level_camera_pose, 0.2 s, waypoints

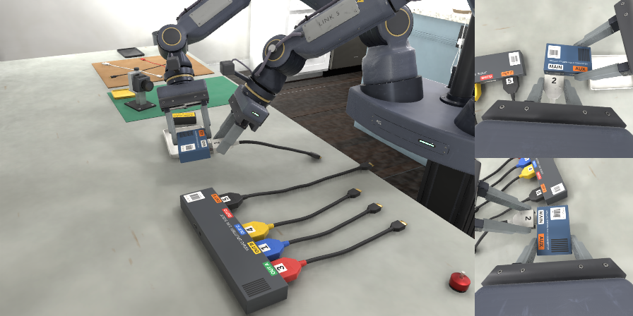R -98 405 815, 22 80 -56, -97 13 -19, 65. L -29 397 771, -56 82 -9, -17 -1 98, 39. Camera 488, 1 49 87, 100 -1 0
R476601454522580444403513481065 L493599443444582491483499598039

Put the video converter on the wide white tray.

R477601453525579444404515478045 L494599443446583488478499598025
